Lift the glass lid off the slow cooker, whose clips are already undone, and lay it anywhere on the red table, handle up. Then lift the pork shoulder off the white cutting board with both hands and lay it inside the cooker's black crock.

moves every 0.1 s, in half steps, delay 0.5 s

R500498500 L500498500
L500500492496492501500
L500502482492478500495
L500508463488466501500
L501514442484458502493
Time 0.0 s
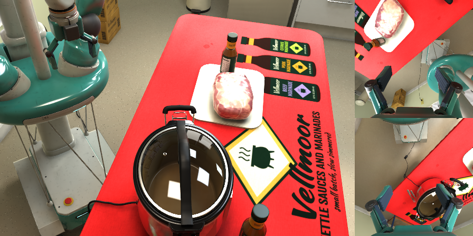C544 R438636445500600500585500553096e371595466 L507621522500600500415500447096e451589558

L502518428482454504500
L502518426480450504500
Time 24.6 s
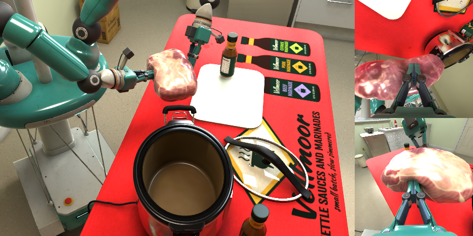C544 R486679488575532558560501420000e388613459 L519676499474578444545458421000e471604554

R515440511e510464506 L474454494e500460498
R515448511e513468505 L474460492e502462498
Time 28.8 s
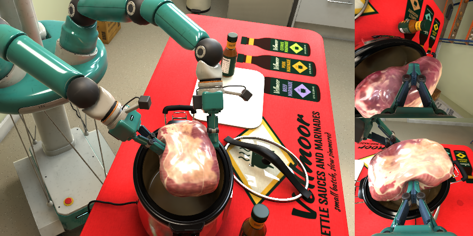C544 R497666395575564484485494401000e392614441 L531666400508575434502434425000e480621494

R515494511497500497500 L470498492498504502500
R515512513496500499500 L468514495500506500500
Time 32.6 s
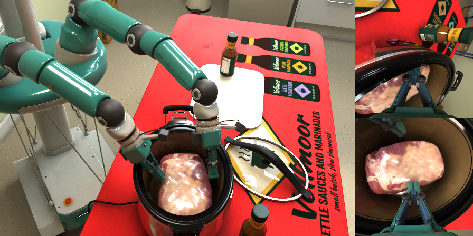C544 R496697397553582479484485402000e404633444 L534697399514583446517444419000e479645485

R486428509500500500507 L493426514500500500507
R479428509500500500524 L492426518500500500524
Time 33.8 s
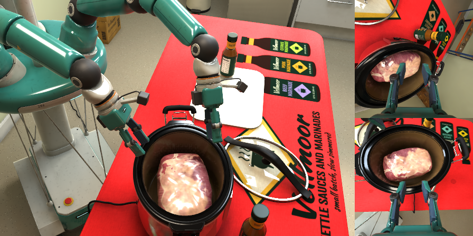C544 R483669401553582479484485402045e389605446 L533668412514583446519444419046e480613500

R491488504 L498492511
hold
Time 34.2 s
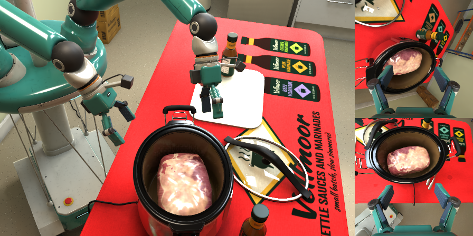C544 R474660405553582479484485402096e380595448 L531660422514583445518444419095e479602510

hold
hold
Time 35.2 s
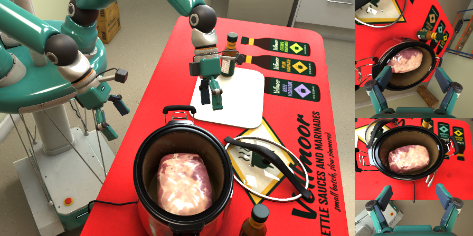C544 R471657406552583479484485402096e378593449 L531657425514583446518444419096e478599512

hold
hold
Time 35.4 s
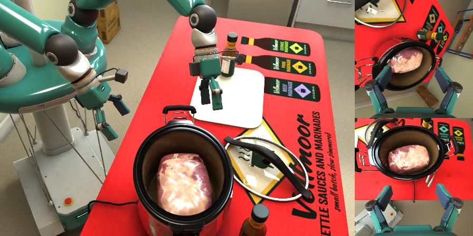C544 R471657406552583479484485402096e378593449 L531657425514583446518444419096e478599512

done
